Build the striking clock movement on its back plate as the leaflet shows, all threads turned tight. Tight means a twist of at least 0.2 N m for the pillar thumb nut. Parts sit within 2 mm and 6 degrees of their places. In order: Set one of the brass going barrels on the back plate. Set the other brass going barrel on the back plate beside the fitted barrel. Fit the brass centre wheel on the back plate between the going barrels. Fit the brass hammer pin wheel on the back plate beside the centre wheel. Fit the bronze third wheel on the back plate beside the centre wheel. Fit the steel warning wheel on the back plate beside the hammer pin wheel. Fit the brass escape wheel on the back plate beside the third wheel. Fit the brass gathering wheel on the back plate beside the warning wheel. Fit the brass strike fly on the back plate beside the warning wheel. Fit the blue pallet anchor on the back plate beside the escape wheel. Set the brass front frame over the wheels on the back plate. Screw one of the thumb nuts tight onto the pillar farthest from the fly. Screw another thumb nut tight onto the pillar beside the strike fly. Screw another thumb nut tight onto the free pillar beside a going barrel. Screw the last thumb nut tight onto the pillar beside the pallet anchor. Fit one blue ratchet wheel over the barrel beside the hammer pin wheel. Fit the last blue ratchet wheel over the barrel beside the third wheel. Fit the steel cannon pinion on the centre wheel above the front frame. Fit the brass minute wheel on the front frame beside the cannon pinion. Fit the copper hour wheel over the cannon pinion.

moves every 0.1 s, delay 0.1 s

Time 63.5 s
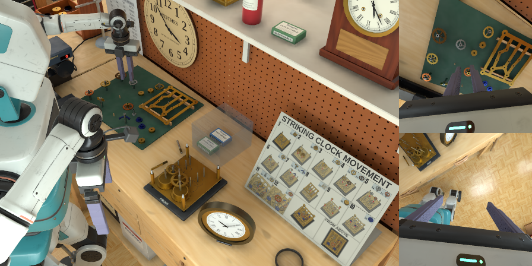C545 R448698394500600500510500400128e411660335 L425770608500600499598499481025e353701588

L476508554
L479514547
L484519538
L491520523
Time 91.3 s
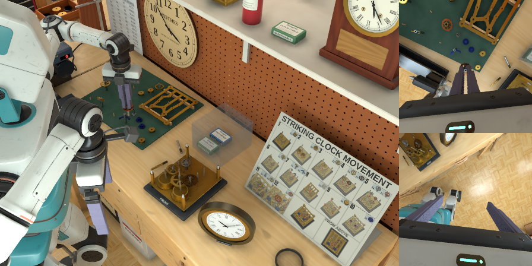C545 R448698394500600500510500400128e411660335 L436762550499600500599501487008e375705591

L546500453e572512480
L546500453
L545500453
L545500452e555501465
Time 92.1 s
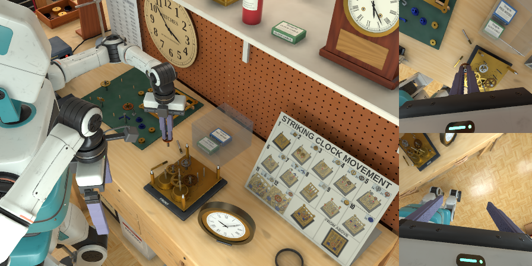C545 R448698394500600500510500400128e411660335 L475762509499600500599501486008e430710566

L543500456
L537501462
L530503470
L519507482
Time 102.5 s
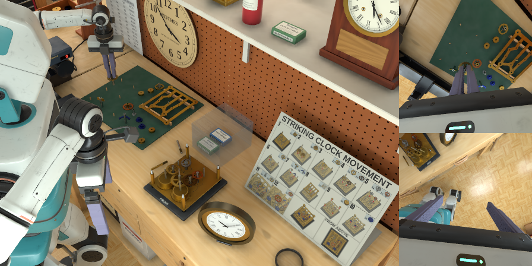C545 R448698394500600500510500400128e411660335 L414762596500600501600500503008e339695583

L537500447499475500500
L536500447500476500500
L536500448500476499500
L536501448499475499500
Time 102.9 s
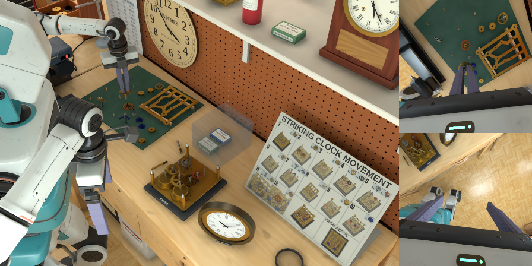C545 R448698394500600500510500400128e411660335 L430762573499600501592500539008e355699589

L536500448499475499500
L536500448500475500500
L536500448500475500500e564515493
L536500448500475499500e562511487
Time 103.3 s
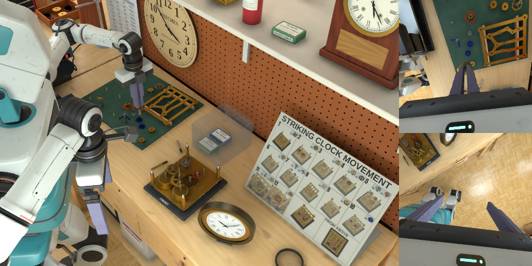C545 R448698394500600500510500400128e411660335 L446762550499600500572500570008e381707591

L535500448500475499500e562509480
L535500447499475499500
L536499448499476499500
L536500448500477499500e552499466
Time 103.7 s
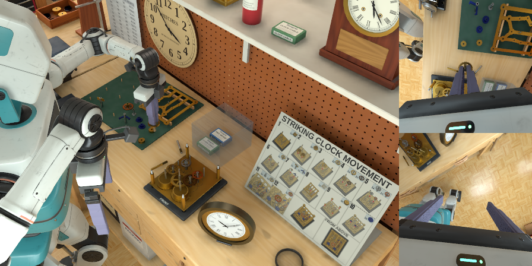C545 R448698394500600500510500400128e411660336 L461762528499600500541500591008e408712582

L535500449500485499500e548493462
L534500451e541495462
L529502458e532497466
L523503467e523499472
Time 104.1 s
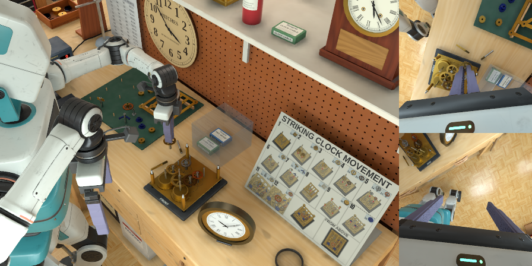C545 R448698394500600500510500400128e411660335 L476762506499600500525500597008e430710566

L514506480
L506510492
L502509498
hold
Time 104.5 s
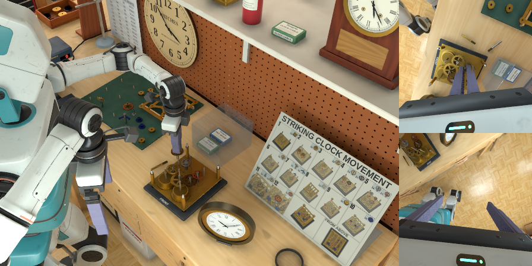C545 R448698394500600500510500400128e411660335 L481765499500600500525500597008e437711557

hold
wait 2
L499500501
L499501501
L499503500
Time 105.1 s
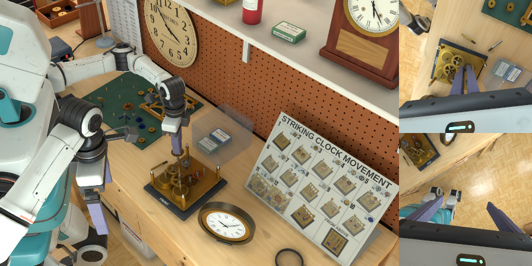C545 R448698394500600500510500400128e411660335 L481765499500600500525500597008e436711558

L500505500
L500506500
L500506500
L500506500
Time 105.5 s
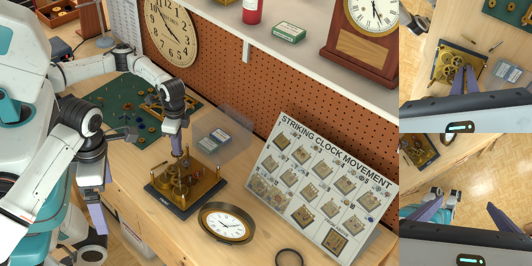C545 R448698394500600500510500400128e411660335 L481767499500600500525500597008e436712558

L500506500
L500505500
L499505500
L499506500
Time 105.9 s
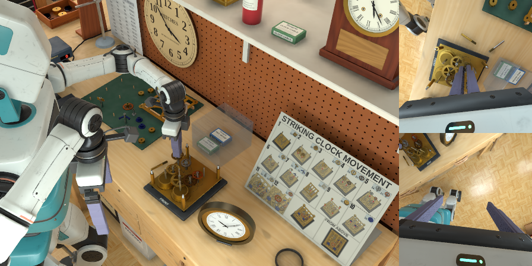C545 R448698394500600500510500400128e411660335 L481770499500600500525500597008e436713558

L499506500
L500506500
L500506500
L500506500
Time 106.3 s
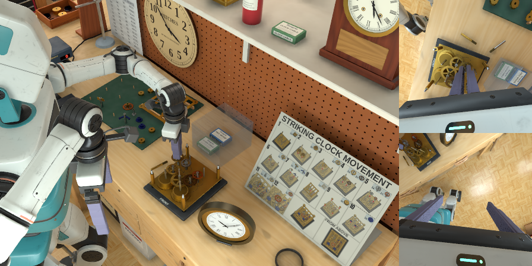C545 R448698394500600500510500400128e411660335 L481772499500600500525500597008e436714558

L499505500
L499505500
L499506500
L500506500
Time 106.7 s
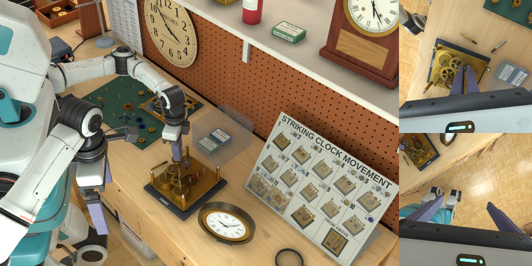C545 R448698394500600500510500400128e411660335 L481775499501600500525500597008e435716558

L499506500
L499506500
L499506500
L499505500
